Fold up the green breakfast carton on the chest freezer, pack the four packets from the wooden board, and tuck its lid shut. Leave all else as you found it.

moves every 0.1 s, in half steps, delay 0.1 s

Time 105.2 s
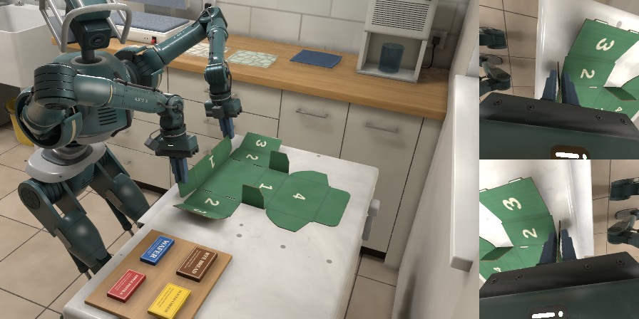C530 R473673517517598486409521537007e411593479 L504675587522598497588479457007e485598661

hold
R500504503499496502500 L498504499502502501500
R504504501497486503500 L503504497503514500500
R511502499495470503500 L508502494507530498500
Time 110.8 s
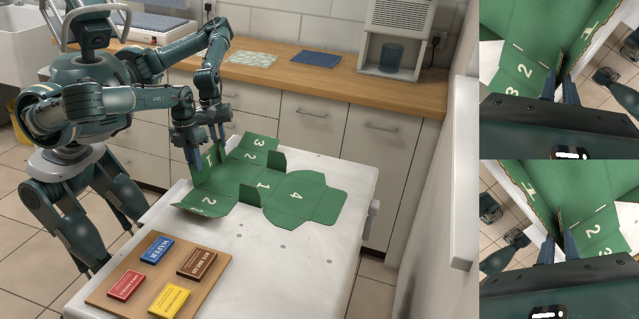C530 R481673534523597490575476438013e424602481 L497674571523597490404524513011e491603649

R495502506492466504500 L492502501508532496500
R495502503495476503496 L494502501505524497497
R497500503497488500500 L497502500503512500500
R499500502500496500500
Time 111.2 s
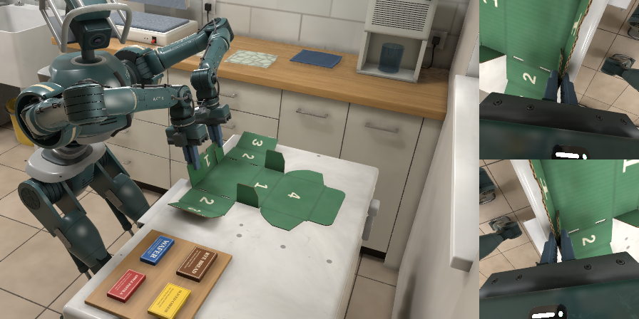C530 R480673535523597490587475457008e425603481 L495674570523597490409525534007e491604649

hold
hold
R504500498506518499509 L503500500496484502510
R507498495508534496522e497494503 L507500501492466504523
R506498492511544496500e496492502 L512498502488454505500
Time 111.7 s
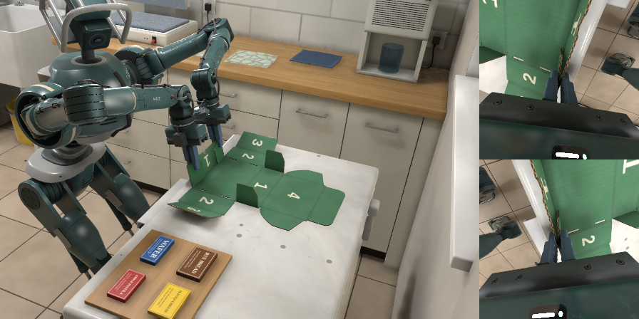C530 R480673535523597490586475454010e425603481 L495674571523597490408525532009e491604649

R505498491511548496523e496494499 L510498503488452505524
R503498487511552496500e494496495 L511498506488450505500
R501498486512552495517e491496495 L509498508488450505517
R499500486512552495500 L510498510488448505500
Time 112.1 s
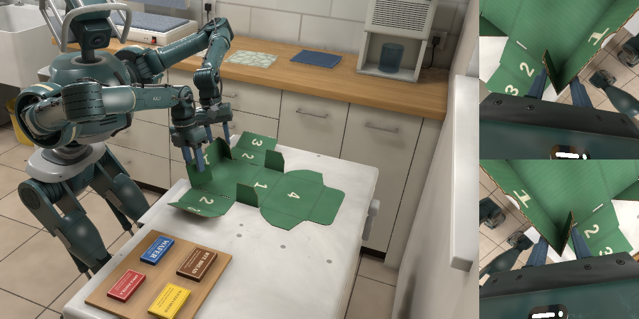C530 R481673533522597490564478427042e424602481 L497674571523597490403523497043e491604650

R495500488512550495513 L507498511488450505512e494494511
R494492492508536496500 L502492510492464504500
R493482496504518498500 L496482507496482502500
R490462502 L491462505
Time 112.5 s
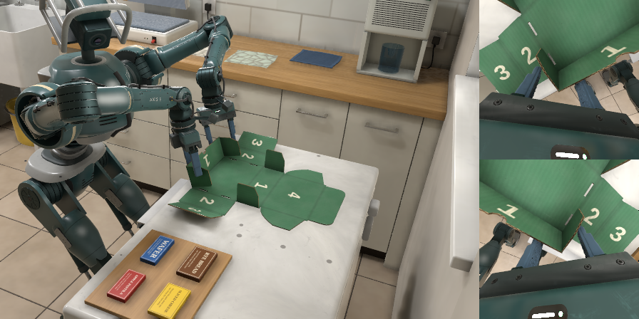C530 R481672531523597491536483408064e421601480 L499673573523597490409518463063e490603652

R489444504500504500489 L489444504499496502489
R504442498502512504500 L502442501502488504500
R526456485505526509486e506486515 L522456495502478510485
R551478472510540513500e522498521 L545478486501466514500
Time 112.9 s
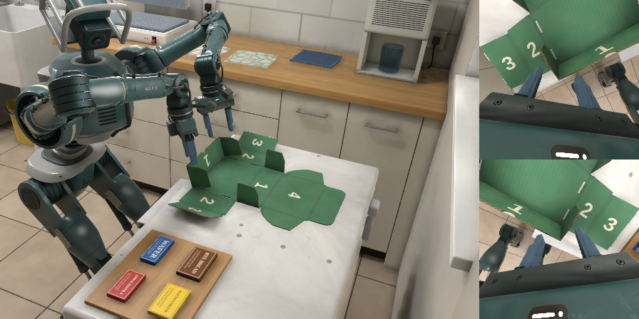C530 R479662531522597490530484406053e419598480 L498663574522597491411516458054e488599654

R565496465511548515495e537510525 L563494480502456517496
R573504462513554516500 L570504478503452518500
R574504460512554517495 L572504476503452518495e513510443
R576504461512554517500 L572502476503452518500e511514439
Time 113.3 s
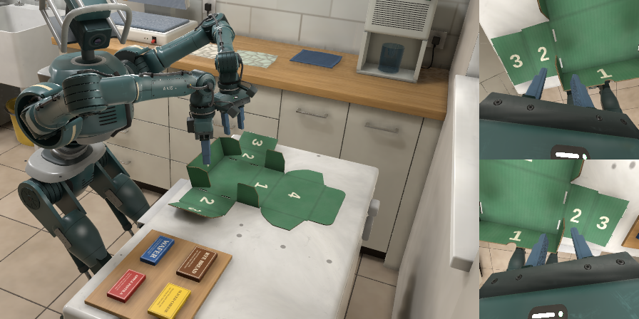C530 R492659524508599494499494400042e426599485 L509660570512599498425508434044e490600646

R576506461511550515495 L569502476503452518495e511520436
R575512463508538512500 L563506477503460518500e511528436
R572516466505524509500 L559510479503466515500e509530432
R564518472504512508500 L551514482504476514496
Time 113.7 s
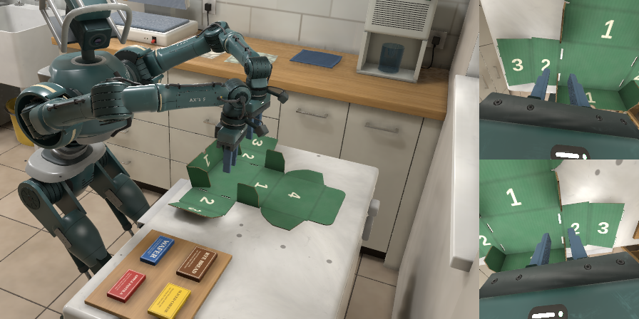C530 R505660517496600501468500405032e438607494 L522661566500600502448502415034e492604632

R555518478503504505500 L541518485506488515500
R536514485 L526516488504496511500
R516506493500500500497
L503500500
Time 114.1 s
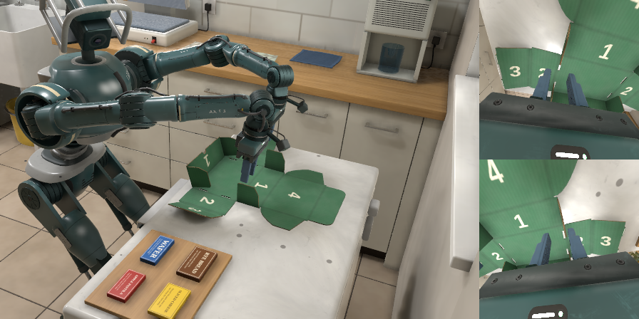C530 R518665512490599505460501408032e448618508 L532665562487599505460500408030e493612619

hold
hold
hold
hold
hold
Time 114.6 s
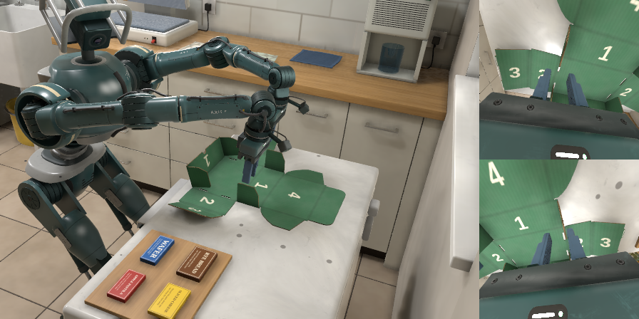C530 R518665512490599505460501408029e449618509 L532665562487599505460500408030e493612618

hold
R495520496499502502497 L498502496500502500500
R489542494497504500487 L498502493500504500500
R489550494 L499502492
R493542499500502500483
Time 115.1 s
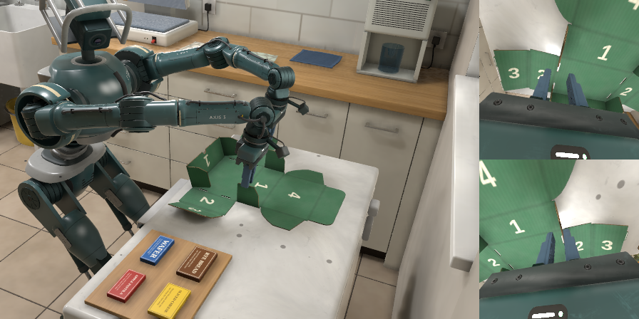C530 R517670511490599504459499409016e448619505 L532665561488599505459500409030e493612618

R497524503
hold
R500502500
R500502500500500497500
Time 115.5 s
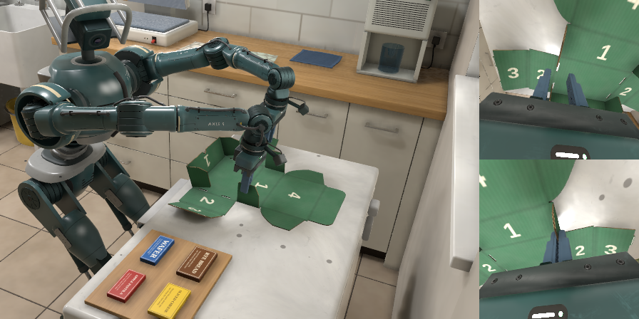C530 R516674511490599504458499409002e447620502 L532665561488599505459500409030e493613617

R497500500496500489500e480474473 L499506502
R493498502489500478500 L499510502
R489498504484500466500 L499516502
R485496506482498459500 L499520502
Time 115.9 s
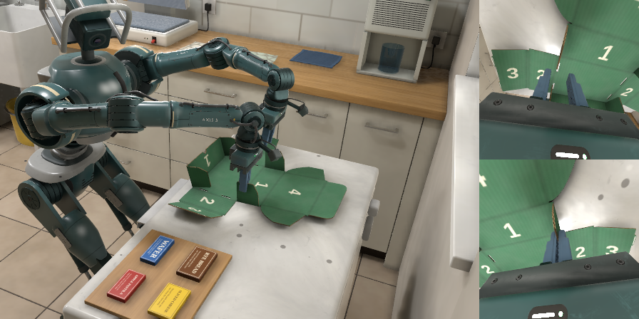C530 R515673511501600499458499409002e443615498 L532666561488599505459500409030e493613618

R481498508480498452500 L497524500
R478498508476498447500 L497526500500500500496
R477502509475498446500 L497524500
R475504511476498447500e462464487 L499522502500500500490
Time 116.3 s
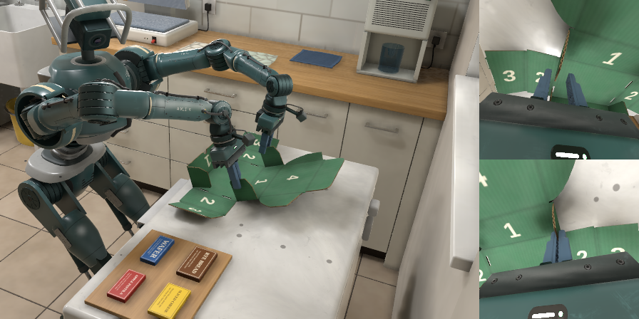C530 R512672513536592483458500409002e430604487 L531671561487599506459500409026e494615619

R478506511478498454500e479482491 L499514502
R484506510484498463500e493502489 L500506500500500500482
R491504508489500478500e501510493
hold
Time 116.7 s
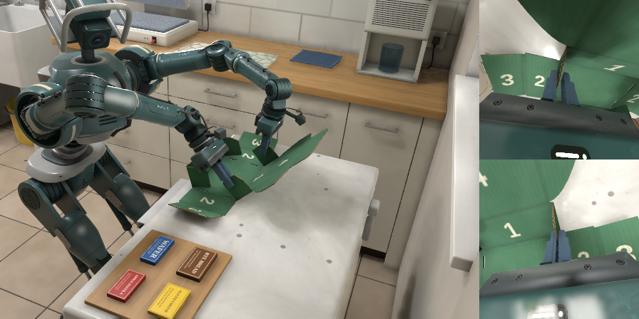C530 R508673515562573472459500409002e425599484 L531674561488599506459500409005e495615620

R500502500498500499500
hold
hold
R502502501500498500512
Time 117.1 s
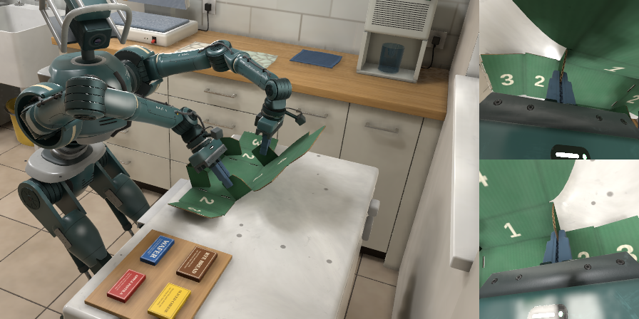C530 R507673515563572471458500409002e425600483 L531674561488599506459500409002e494616620

hold
R503500500498500499500
R501498498
R501500498500500500514
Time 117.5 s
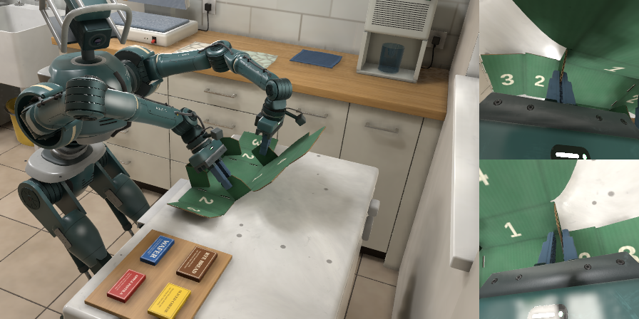C530 R507673515563572471459500409014e425601483 L531673561487599506459500409002e494616620

R489504501502500504500 L499502502496500492500
R472510506502500507515 L495502503493500484500
R461514509502500510500 L491504505487500471500e498462566
R458516510505500512504 L486506507482500459500e492452579
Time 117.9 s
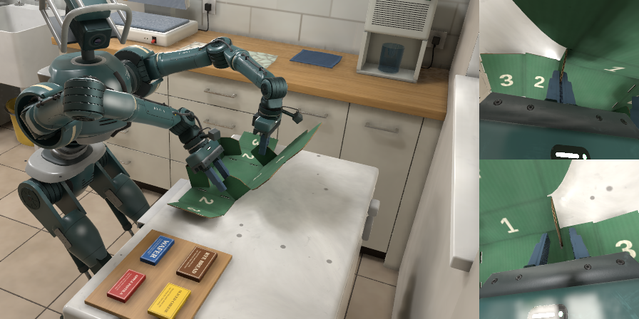C530 R504675516561574472459499409037e424601483 L530674562494600503459500409002e495614623

R469518506505502509500 L482508509480500452500
R486522501503502505492 L480510509480500452500
R503522497502500504500 L481512508480502455500
R514516496500500503480 L482512506480502458500
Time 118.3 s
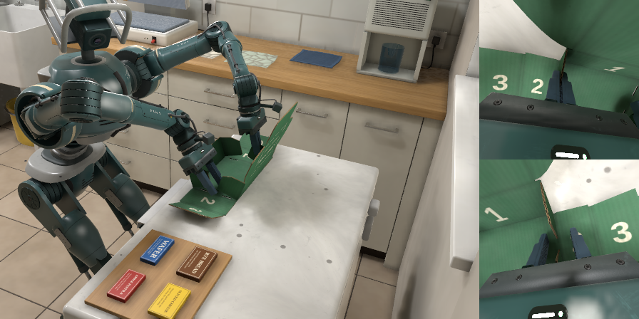C530 R499679517556578474458500409035e423601481 L526675564527595488459500409002e493605639

R517512498 L486510504485500467500
R517512501500500500476 L490508502489500475500
R513510500 L496506499494500485500
R506506502 L497502500
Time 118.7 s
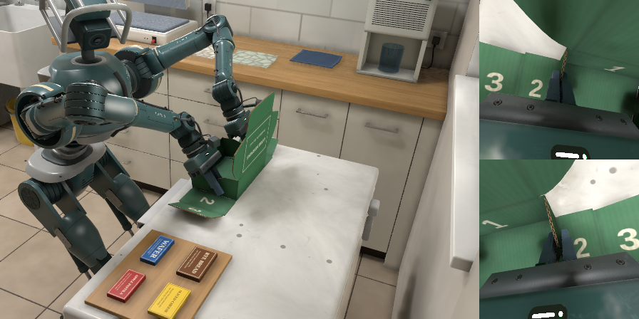C530 R502680516556579475459500409007e425603482 L524677565548585479459500409002e490601645

R503506503 L500500500
hold
hold
L501500498500502500514
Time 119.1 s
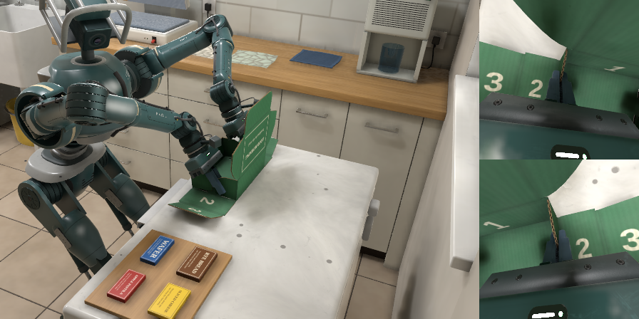C530 R502680517555579475458500409002e426603482 L524677565548585478459500409002e490601645

hold
hold
hold
L500500500500500500505
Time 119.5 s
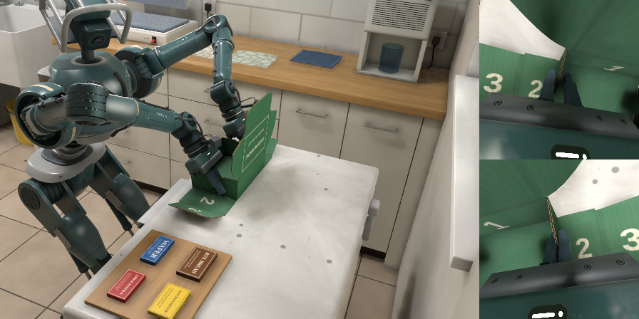C530 R502680517555579475458500409002e426603482 L524677564548585478458500409016e490601646

L491482505
L474456512
L476438529494500508500
L488434549488502518489
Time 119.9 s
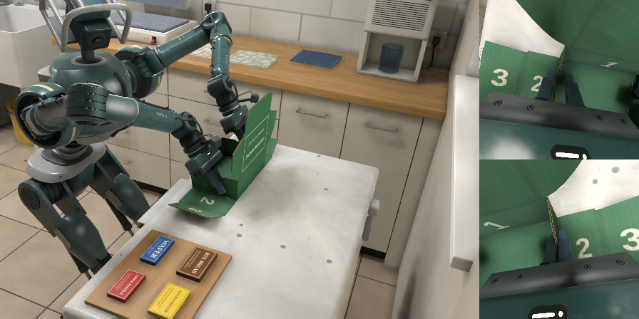C530 R503680517555579475458500409002e426603482 L520671566548585477458499409021e489599648

L515452570479506529500
L539474581472510537486
L555498587468510541500
L560512588467510543495
